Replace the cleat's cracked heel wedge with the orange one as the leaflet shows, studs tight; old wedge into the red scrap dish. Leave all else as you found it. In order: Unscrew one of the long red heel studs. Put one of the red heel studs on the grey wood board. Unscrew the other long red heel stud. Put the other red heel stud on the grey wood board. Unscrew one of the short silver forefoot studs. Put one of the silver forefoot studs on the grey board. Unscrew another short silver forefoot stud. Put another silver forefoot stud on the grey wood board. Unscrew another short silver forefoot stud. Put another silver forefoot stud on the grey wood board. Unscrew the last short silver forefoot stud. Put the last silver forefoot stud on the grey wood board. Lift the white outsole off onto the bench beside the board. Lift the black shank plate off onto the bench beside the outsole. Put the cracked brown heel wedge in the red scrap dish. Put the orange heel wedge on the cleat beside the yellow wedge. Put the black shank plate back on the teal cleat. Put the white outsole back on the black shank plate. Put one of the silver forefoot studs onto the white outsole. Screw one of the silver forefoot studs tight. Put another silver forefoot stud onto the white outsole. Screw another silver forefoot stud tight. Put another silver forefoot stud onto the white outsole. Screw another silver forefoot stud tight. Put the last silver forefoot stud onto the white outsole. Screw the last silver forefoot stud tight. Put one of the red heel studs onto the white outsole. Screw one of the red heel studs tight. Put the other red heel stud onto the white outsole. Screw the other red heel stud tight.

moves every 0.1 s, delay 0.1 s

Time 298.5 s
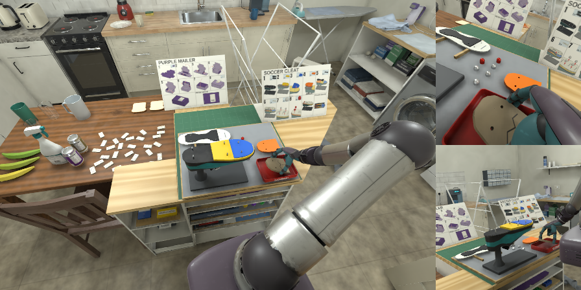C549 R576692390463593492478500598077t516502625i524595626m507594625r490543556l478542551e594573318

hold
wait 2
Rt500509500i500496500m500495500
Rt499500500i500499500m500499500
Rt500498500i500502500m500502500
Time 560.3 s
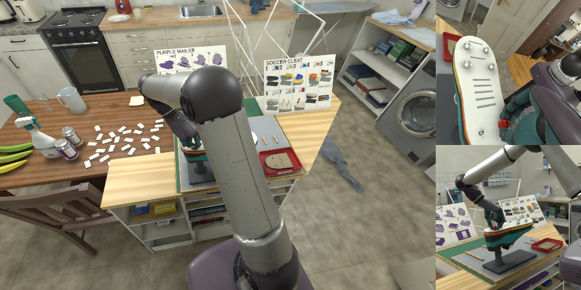C549 R481634373501600500583499444009t513534624i524559626m506558625r490543556l478541551e503547320

Rt496499500i500502500m500501500
Rt496497499i500504500m500504500
Rt498495500i500506500m500505500
Rt500490499i500511499m500511500r500500503l501498503
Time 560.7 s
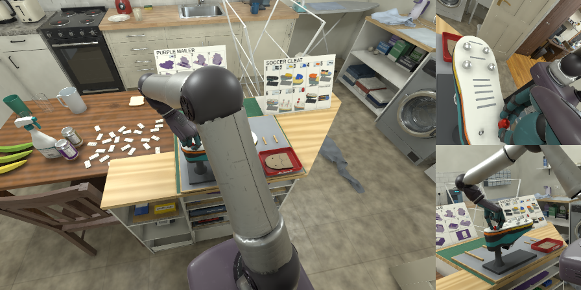C549 R481634372501600500583499444014t514532624i524561626m506560625r490543556l478541551e503547320

Rt501493500i500509499m500508500r500498506l501498505
Rt502496500i500504500r500499504l500499504
Rr500498505l500500502
Rl500500502
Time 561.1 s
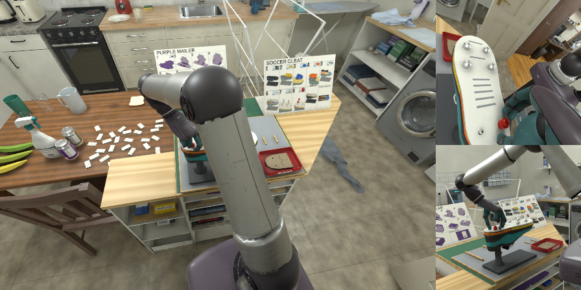C549 R481634372501600500583499444031t514524624i524571625m506570625r490542561l479539555e503547320

Rr500498504
Rr500500502
R502497499500499500500r500500502l501500502
R502491499500495500500
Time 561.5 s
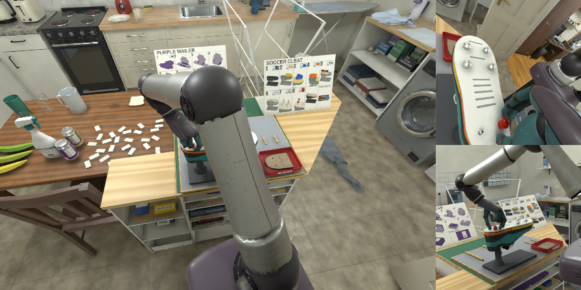C549 R481634372501600500583499444031t515524624i524570626m506570625r490540565l478539557e503547320

R503484500500489500500
R507478506500479501500l500500501
R513477513500468501500
R523483524500455500500
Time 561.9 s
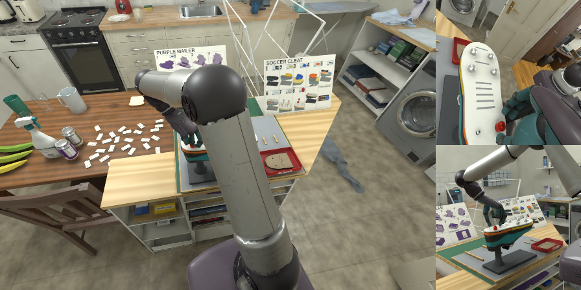C549 R482629373500600500590500457031t515524624i524570626m506570625r490540566l479539559e504545318

R531491532500446500500e525483483
R537496538500440499500
R539498541500437500500
R540498541501435500500
